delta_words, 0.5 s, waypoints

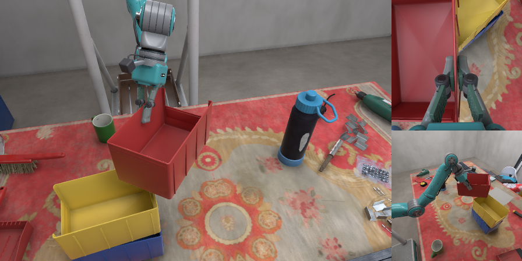R -130 476 546, -18 84 -51, -92 5 40, 3. Camera 853, 0 69 72, 100 0 0

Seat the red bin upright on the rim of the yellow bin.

R left 67 near 50 tipaway 2 cw 30 tipright 2 close 3
